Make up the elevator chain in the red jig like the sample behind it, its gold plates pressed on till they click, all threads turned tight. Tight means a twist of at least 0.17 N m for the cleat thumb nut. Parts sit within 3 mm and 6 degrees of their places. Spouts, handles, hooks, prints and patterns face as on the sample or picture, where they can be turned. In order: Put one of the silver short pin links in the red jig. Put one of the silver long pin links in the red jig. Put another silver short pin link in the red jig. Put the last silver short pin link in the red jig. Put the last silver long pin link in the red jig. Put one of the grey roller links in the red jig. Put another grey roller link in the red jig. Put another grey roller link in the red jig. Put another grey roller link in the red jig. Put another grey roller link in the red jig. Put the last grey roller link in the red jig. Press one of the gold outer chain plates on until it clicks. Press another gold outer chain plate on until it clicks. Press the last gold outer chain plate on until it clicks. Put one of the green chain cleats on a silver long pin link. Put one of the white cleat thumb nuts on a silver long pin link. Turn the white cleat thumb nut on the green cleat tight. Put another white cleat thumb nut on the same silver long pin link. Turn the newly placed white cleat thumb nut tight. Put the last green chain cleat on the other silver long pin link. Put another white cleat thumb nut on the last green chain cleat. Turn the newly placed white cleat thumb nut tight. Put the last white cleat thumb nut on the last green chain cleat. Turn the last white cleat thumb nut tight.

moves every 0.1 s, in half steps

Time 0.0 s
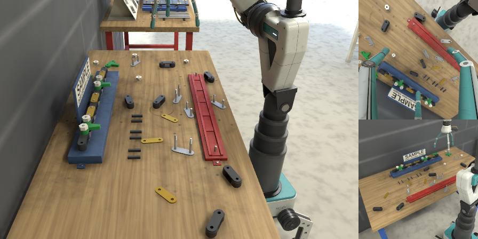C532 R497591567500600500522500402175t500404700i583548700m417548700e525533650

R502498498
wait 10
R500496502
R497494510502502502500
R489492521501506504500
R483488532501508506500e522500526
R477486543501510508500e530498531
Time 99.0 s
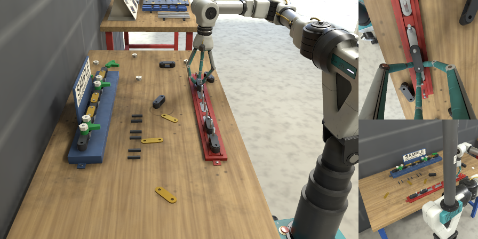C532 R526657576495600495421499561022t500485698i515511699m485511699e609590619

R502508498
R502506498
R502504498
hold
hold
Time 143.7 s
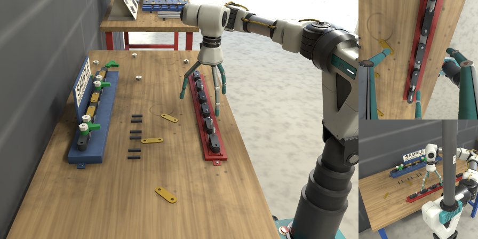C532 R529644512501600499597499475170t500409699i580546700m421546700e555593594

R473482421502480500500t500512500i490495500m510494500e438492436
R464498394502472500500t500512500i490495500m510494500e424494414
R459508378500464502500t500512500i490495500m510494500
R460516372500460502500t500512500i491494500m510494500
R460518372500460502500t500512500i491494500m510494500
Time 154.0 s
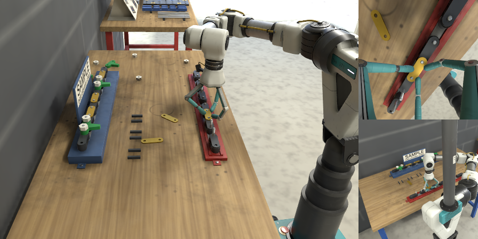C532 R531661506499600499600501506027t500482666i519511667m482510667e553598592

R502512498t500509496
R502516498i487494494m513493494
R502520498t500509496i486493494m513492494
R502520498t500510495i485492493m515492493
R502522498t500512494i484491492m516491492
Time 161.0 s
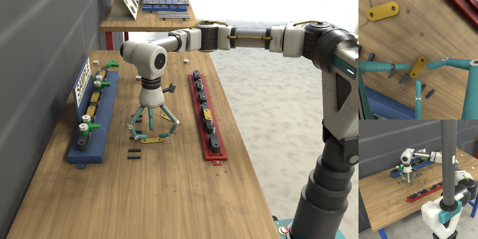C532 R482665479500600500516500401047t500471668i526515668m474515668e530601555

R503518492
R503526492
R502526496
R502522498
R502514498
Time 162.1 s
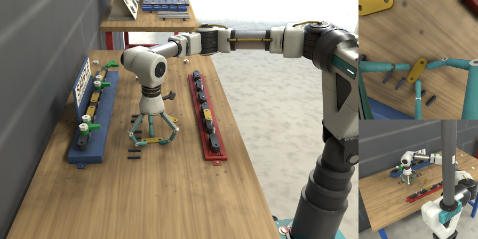C532 R483672478500600500516500401043t500472668i524514668m476514668e530603554

Rt500505500m504497500
Rt500505500i495497500m505497500
Rt500505500i495497500m505497500
Rt500505500m505497500
Rt500501500i495497500m501500500
Rt500502499i497498498m503498498
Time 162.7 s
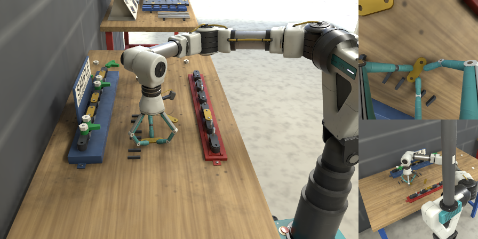C532 R483671478500600500516500401029t500479668i518510668m481511668e530603554

Rt500504497i495497496m506497496
Ri496498497
R502496498
R504486500i494497497m506497497
R508476505500496500500t500503499m507496497
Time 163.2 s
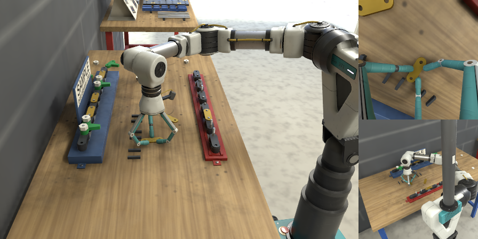C532 R483671478500600500516500401028t500481666i518510667m482510667e530603554

R520462520500486500500t500504498i493496496
R535456535500474500500t500505498m508496496
R545458551500464500500i492496496
R553466555500456500500
R555472557500452500500
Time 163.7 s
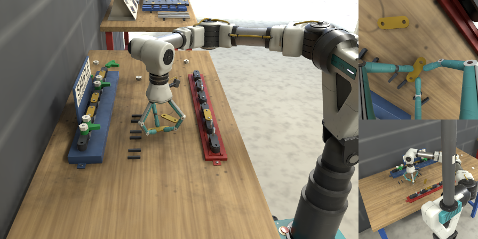C532 R489664486500600499534499406027t500481666i518510667m482510667e533600563

R555476557500450500500
R555478559500450500500
R555480559502450498500
R555482557502452498500
R555482557502452498500
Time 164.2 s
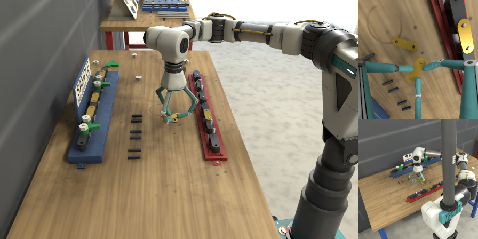C532 R500660499500600500565500424027t500481666i518510667m482510667e541599577

R555482557500452500500
R557482560500450500500
R555482559500450500500
R555482557500450498500
R555482557500450498500
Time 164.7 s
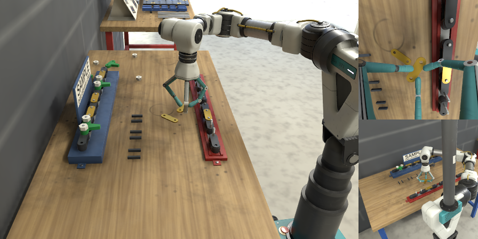C532 R511657511500600499588500452027t500481666i518510667m482510667e551597590

R557482558502450498500
R555482559502452500500
R557484558500452500500
R557488560500452500500
R557494560500452500500
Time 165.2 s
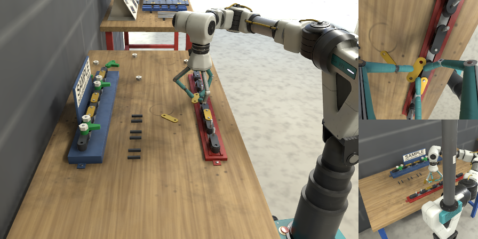C532 R521654523500600500598500482027t500481666i518510667m482510667e564595601

R549506553500460500500
R540516540500472498500
R526520525502484498500
R513518509
Rt500506497i493497497
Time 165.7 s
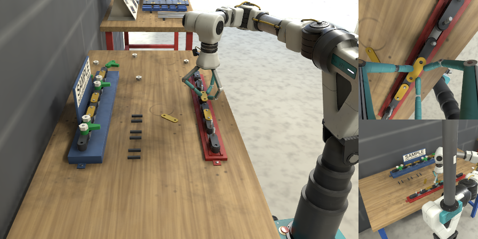C532 R530657532500600500600500506027t500481666i518510667m482510667e574595608

R502504498
hold
hold
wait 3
R502496498500500502500
R504498496497500506500
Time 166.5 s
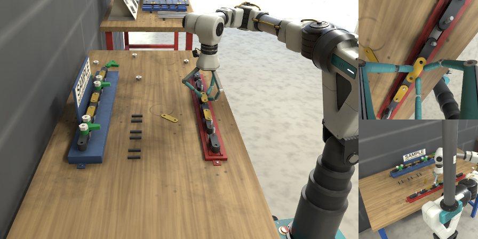C532 R530658533500600500600500506027t500481666i518510667m482511667e575595608

R504498496497498508500
R506498499499498508500
R504498498
R502500498500500502500
R502504498
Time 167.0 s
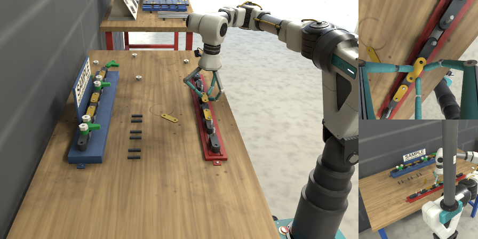C532 R530658532496600499600504507027t500481666i518510667m482511667e577595609

R502508498
R502512498
R502512498
R502510498
R502508498
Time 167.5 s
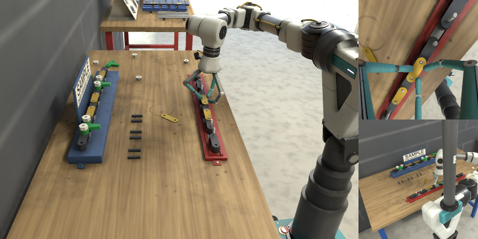C532 R530661532496600499600504507027t500481666i518510667m482511667e577595609

hold
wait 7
R502502496t500508496i490495496m511494495
R502504496t500508495i489494495m511494494
R502508498
R502514498
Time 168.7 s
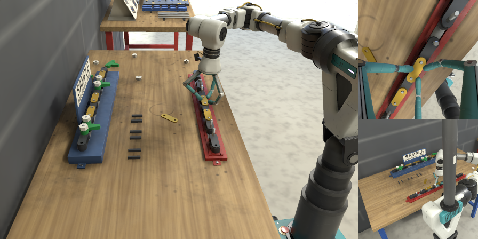C532 R530661532496600499600504507027t500481665i518510667m482511667e577596609

R502516498t500510495i488494495m513493494
R502520498t500512494i485492494m515491493
R502520498t500514493i483491492m518490491
R502522498i481489490m519489490
Rt500515493m520488489
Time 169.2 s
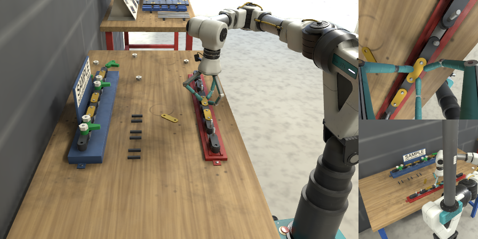C532 R530662532496600499600505507028t500481664i518510665m481511666e577596609

Ri480488490m521488489
Rt500516492i479488489m522487489
Rt500517492i478488489
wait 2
R502514498t500514494i481489491m519489491
R502510498t500512495i484491493m516490492
R502504498t500510496i486492494m515491494
R502498498t500509497i487493495m513492495
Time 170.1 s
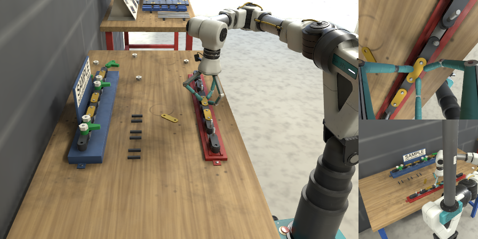C532 R530662532496600499600504507028t500481664i518510665m481511666e577596609

R502494498t500508497i488493495m512493495
R502492498t500508497i489494495
Ri489494495
Rt500507497m511494495
Ri490494495
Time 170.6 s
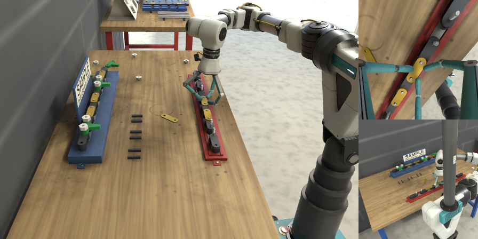C532 R530662532496600499600504507027t500481665i518510667m481511667e577596609

hold
R502494498
hold
hold
R502498498
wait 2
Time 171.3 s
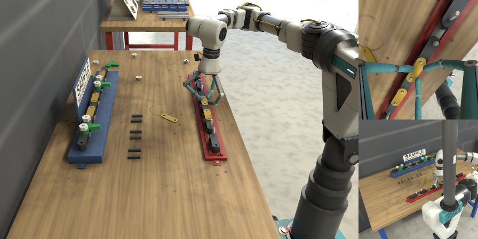C532 R530662532496600499600504507027t500481666i518510667m482510667e577596609

R502496498
Rt500506497i491495496m509495496
Rt500503499i496498498m504498498
Rt500499500i500500501m500500501
Ri501501500m499501500
Rt500498500i502501500m498501500
Rt500497500i503501499m497501499
